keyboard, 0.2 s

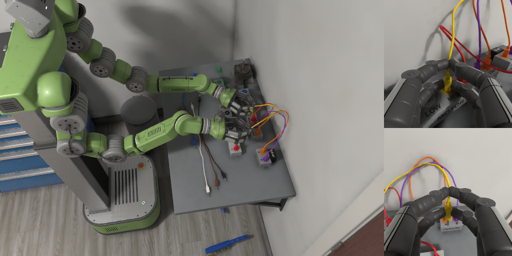R 154 1051 695, 97 24 -2, 0 -9 -100, 0, tips 18 -4 147, 18 7 147, -18 11 145, -18 -11 145. L 204 1180 905, 87 18 -46, -47 0 -88, 0, tips 18 6 147, 18 -5 147, -18 -11 146, -18 11 146. Base. Camera 1246, -5 82 56, 100 6 0

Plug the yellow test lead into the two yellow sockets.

L> f5 w1
